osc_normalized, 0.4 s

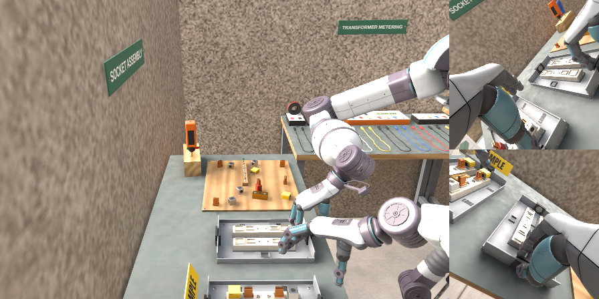R 534 119 896, 3 2 -100, 100 9 3, 9, tips 21 42 152, 33 72 154, 9 72 154. L 556 345 972, 32 -4 -95, -84 45 -30, 119, tips 21 14 152, 30 -130 154, 6 -130 154. Base. Camera 698 1068 1592, 9 -91 -41, -100 -9 -1

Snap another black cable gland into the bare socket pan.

[0.003, -0.004, -0.079, 0.000, 0.000, 0.000, 1.00, 0.011, 0.004, -0.001, 0.000, 0.000, 0.000, 0.000, 0.000, 0.000, 0.000, 0.000, 0.000, 0.000, 0.000, 0.000, -1.00, 0.000, 0.000, 0.000, 0.000, 0.000, 0.000, 0.000, 0.000, 0.000, 0.000, 0.000, 0.000]
